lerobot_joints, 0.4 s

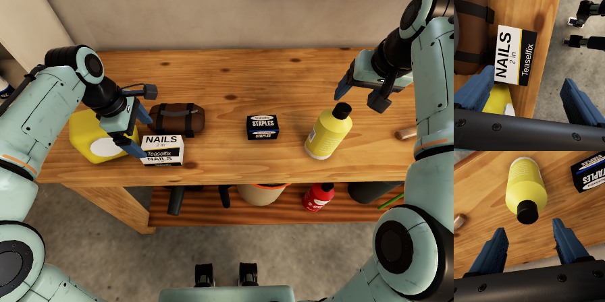R joints -68 14 -80 62 -4 83 1, 397 -308 1182, 33 -9 -94, 25 97 0, 64. L joints -27 6 -20 80 -9 83 94, 364 208 1084, 7 -17 -98, -100 0 -7, 94. Torso joints 273. Camera 25 -2 1540, 53 -1 -85, -2 -100 0
{"right_j1.pos": -67.7, "right_j2.pos": 14.1, "right_j3.pos": -80.3, "right_j4.pos": 61.9, "right_j5.pos": -4.4, "right_j6.pos": 82.8, "right_j7.pos": 1.1, "right_grip.pos": 68, "left_j1.pos": -26.8, "left_j2.pos": 6.4, "left_j3.pos": -20.0, "left_j4.pos": 79.6, "left_j5.pos": -9.0, "left_j6.pos": 83.1, "left_j7.pos": 94.2, "left_grip.pos": 100, "t1.pos": 272.7}

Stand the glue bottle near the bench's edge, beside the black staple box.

{"right_j1.pos": -65.4, "right_j2.pos": 14.4, "right_j3.pos": -79.0, "right_j4.pos": 70.7, "right_j5.pos": -3.9, "right_j6.pos": 73.4, "right_j7.pos": 1.0, "right_grip.pos": 68, "left_j1.pos": -26.8, "left_j2.pos": 6.4, "left_j3.pos": -20.0, "left_j4.pos": 79.6, "left_j5.pos": -9.0, "left_j6.pos": 83.1, "left_j7.pos": 94.2, "left_grip.pos": 100, "t1.pos": 272.6}
